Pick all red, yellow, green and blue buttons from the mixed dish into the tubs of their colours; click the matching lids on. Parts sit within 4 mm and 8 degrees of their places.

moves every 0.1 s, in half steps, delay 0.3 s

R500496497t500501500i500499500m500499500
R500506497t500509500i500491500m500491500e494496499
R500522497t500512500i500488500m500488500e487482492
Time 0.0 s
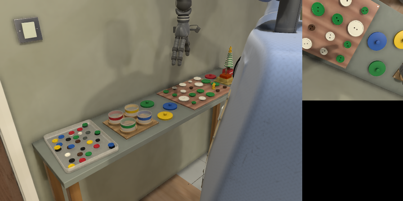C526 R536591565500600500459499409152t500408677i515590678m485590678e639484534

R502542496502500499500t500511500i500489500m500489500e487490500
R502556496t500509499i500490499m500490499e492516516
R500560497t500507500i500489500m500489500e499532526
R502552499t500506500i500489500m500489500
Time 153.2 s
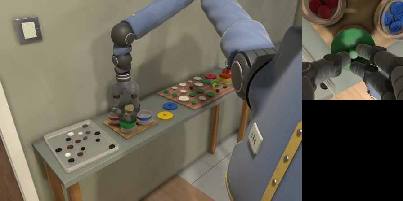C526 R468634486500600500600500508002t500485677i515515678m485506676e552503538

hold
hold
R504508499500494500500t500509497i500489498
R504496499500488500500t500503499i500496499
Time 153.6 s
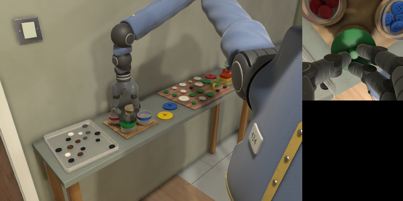C526 R468634486500600500600500508000t500486676i515515678m485503675e552503538

R504494499t500499500i500501500m500501500
R503496498498496501500t500498499i500502499m500503500
Rt500497500i500504500m500504501
Rt500496500i500504500m500505501
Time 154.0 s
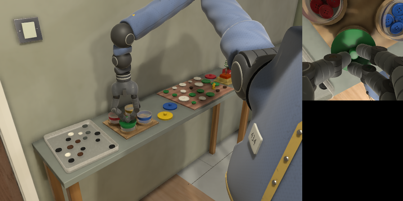C526 R468634486500600501599500513000t500486676i515515679m485502675e552503537

Rt500494501i500506500m500512502
R502494499t500496501i500502500m500513502
R502494499t500497500m500511502
R502494499t500499500m500507501
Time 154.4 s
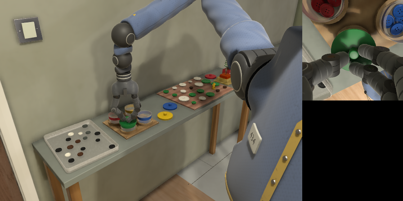C526 R468634486500600500599500514007t500483676i515518678m485506675e553503538

hold
hold
hold
R510484503
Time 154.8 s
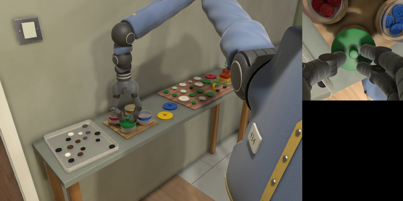C526 R468633486500600500599500514019t500479676i515521678m485518678e553503538

R520472510e532484496
R541470525500506500500e550448480
R560476537500510500500e563414461
R574480550500512500500e575410454
R581484555500512500500e587440466
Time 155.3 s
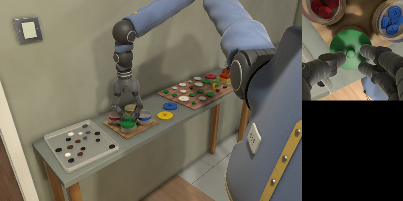C526 R470631488500600500599500513019t500478676i515521678m485520678e557501537

R586492558500512500500e592468476
R590500560500512500500e592476479
R591506562502512499500
R590512560502512499500
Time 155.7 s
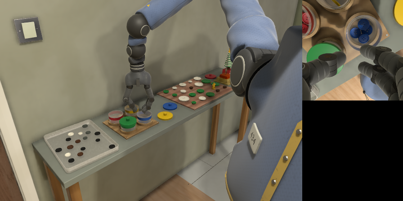C526 R486627499500600500600500504019t500478676i515520678m485520678e578483528

R575526551500512497500e563514498
R560536540502514499500e544528509
R535540524502510499500
R517532510
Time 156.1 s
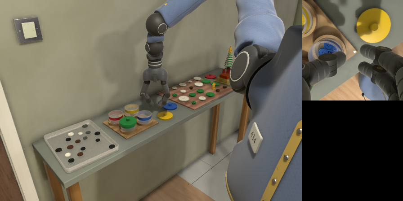C526 R505629512499600500600500495019t500478676i515520678m485520678e595480524

R506520501
hold
hold
hold
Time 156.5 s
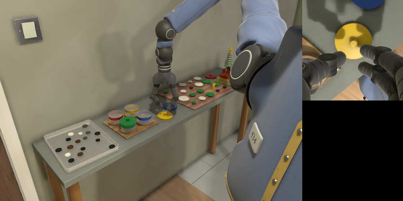C526 R511637517500600500599500490019t500478676i515520678m485520678e596484526

R501522502
R501544504t500504500i500496500m500497500
R502546503t500505500i500495500m500496500
R500528500i500495500m500496500
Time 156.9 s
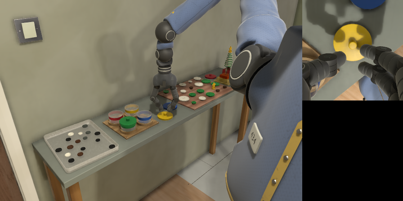C526 R511638517500600500599500490019t500478676i515520678m485520678e596485527

R502512496t500505500i500495500m500496500
Rt500504500i500498500m500496500
R502504496t500499500i500501500m500496500
Rm500496500
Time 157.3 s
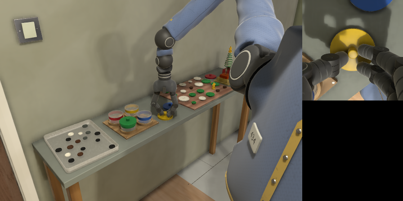C526 R511646518500600500599500490011t500483676i515517678m485517678e593489530

Rt500498500m500496500
Rm500496500
Rm500496500
R499500498m500495500
R499492498t500499501
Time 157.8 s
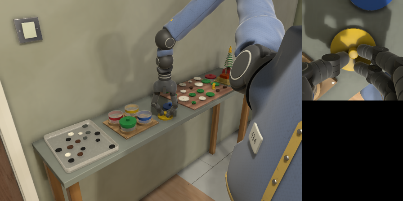C526 R511646518500600500599500490009t500483676i515516678m485512678e593489530

R500482497t500503499i500497499m500498499
R500464497t500508497i500493498m500496498
R502454496t500512496i500490497m500494497
R500466497t500502501i500497501m500499501
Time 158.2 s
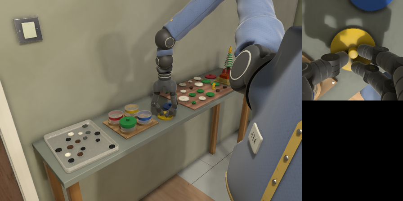C526 R511645518500600500599500490007t500482676i515517678m485508678e593489530

Rt500499503i500499502m500501502
Rt500499503i500499502
Rt500503501i500496500
Rt500503499i500497499m500498499
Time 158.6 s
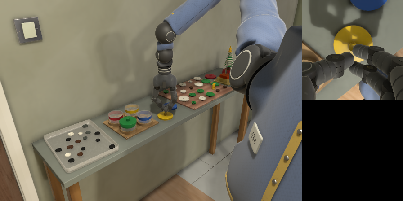C526 R511639517500600500599500490000t500489676i515510678m485506677e596484527

Rt500507497i500494498m500494498
R503494498t500504497i500497498m500496498
R503490498t500497500i500504500m500504500
R502488499t500489501i500512501m500513501
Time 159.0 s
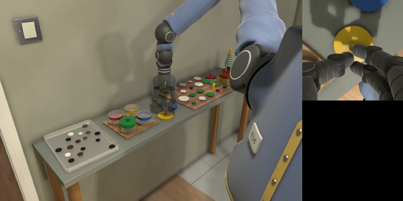C526 R511639518500600500599500490000t500491676i515507678m485506678e596485527

Rt500486501i500514501m500513500
Rt500489501m500512501
Rm500507500
hold
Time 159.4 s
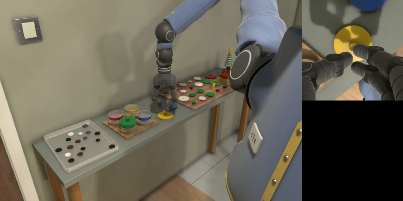C526 R511637518500600500599500490008t500484676i515515678m485514678e596484526

R503512498
R503538498
R503548498t500505500i500496500m500495500
R500538497m500495500
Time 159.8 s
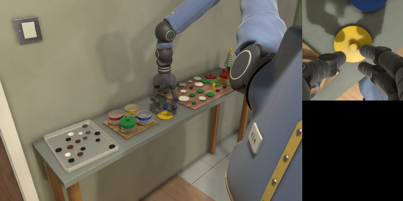C526 R511638518500600500599500490020t500478677i515520678m485520678e596484526

R500520497t500505500i500496500
R502508496t500504500i500496500m500495500
Rt500504500i500496500m500495500
Rt500499500i500495500m500496500
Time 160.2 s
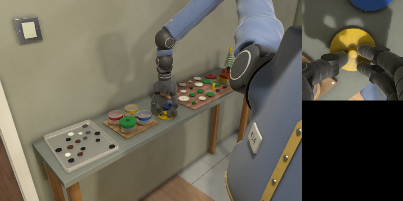C526 R511646518500600500599500490012t500482676i515517678m485517678e593489530

Ri500501500m500496500
Rm500496500
hold
Rt500498501m500496501
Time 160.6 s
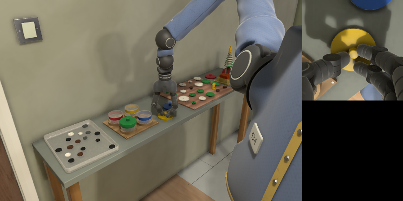C526 R512646517500600500599500490007t500484676i515515678m485512678e593489530

R499500498
R499492498m500501500
R499478498t500504499i500497499m500499499
R500458497t500509497i500492498m500495497
R502458496t500512496i500490497m500492497
R502476496t500500501i500499501m500499501
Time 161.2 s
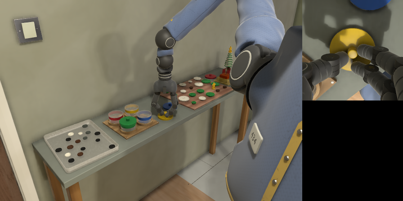C526 R511646518500600500599500490008t500482676i515516678m485508678e593489530

Rt500499503i500499502m500501502
Rt500499503i500500502
R500498500t500503501i500497501
Rt500502500i500499500m500499500
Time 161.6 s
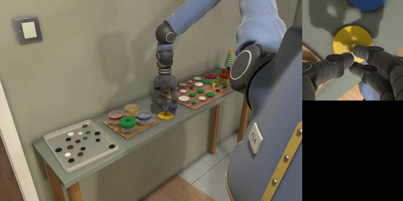C526 R511639517500600500599500490000t500491674i515509676m485505676e596485527

R502494496t500502498i500499499m500498499
R503488498t500497500i500503500m500503500
R502484499t500491500i500509500m500511500
R500488500t500488501i500512501m500514501
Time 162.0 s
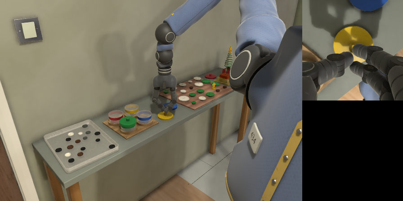C526 R511639518500600500599500490000t500490677i515509678m485506678e596485527

Rm500512500
Rm500507500
Ri500502500
R503506498
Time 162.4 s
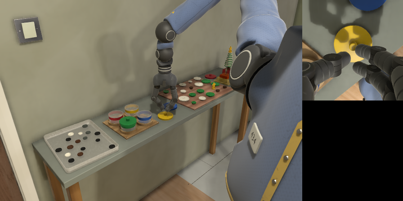C526 R511637517500600500599500490009t500483676i515515678m485514678e596483526

R503530498
R503550498t500506500i500494500m500496500
R502546499
R502528499m500496500
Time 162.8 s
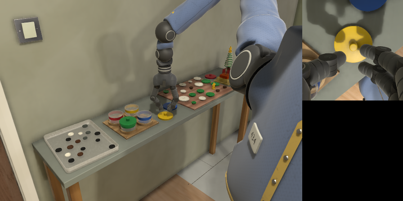C526 R511638518500600500599500490020t500478677i515520678m485520678e596484526

R502510496t500504500i500494500m500495500
Rt500505500
R503512498i500494499m500495500
Rt500501500i500500499m500495500
